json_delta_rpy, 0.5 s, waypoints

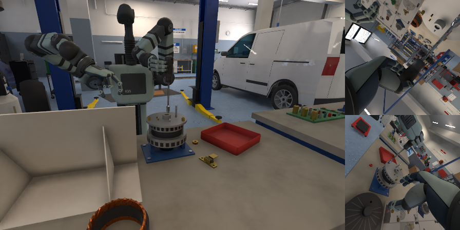R 483 -124 243, 9 19 -98, 41 89 21, 57, tips 13 5 105, 20 75 106, 5 74 106, -8 34 55. L 492 101 335, 72 69 -6, -69 72 4, 26, tips 14 -18 105, 18 -57 105, 4 -57 105, -10 -56 102. Base. Camera 1184 -107 384, -90 30 -33, 31 95 1

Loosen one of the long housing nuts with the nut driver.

{"right": {"position": {"x": 0.0, "y": -1.4, "z": -0.3}, "index": {"index_x": -0.1, "index_y": 0.1, "index_z": 0.0}, "middle": {"middle_x": 0.0, "middle_y": -0.2, "middle_z": 0.0}, "ring": {"ring_x": 0.0, "ring_y": 0.1, "ring_z": -0.7}}, "left": {"position": {"x": 0.2, "y": -2.6, "z": 0.8}, "rotation": {"roll": -0.1, "pitch": -0.3, "yaw": 13.1}, "grip": 0.14, "thumb": {"thumb_x": 1.0, "thumb_y": -33.9, "thumb_z": -14.0}, "index": {"index_x": -0.5, "index_y": 19.5, "index_z": -6.9}, "middle": {"middle_x": 0.1, "middle_y": 9.6, "middle_z": -3.3}, "ring": {"ring_x": 0.3, "ring_y": 5.1, "ring_z": -1.6}}, "base": {"forward": 0.0, "left": 0.1, "turn_left": 0.0}}
